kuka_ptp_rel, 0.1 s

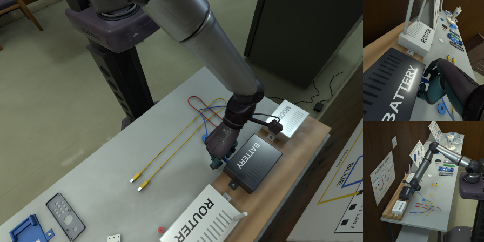R joints 23 74 32 87 88 -66 -16, 566 -120 49, 17 -3 -99, -17 -99 0, 10, tips 17 30 105, 18 65 107, 6 44 66, -10 42 59, -22 40 54. Torso joints 780. Base. Camera 621 -337 621, -38 37 -85, 77 63 -7

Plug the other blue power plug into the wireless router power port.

PTP_REL {A1 0.03, A2 -0.19, A3 0.07, A4 0.18, A5 0.06, A6 -0.06, A7 0.01}
GRIP(10.6)
SET_thumb({thumb_x -0.4, thumb_y 0.9, thumb_z 0.8})
SET_middle({middle_x 0.0, middle_y -0.6, middle_z 2.9})
SET_little({little_x -0.9, little_y 1.2, little_z -0.2})
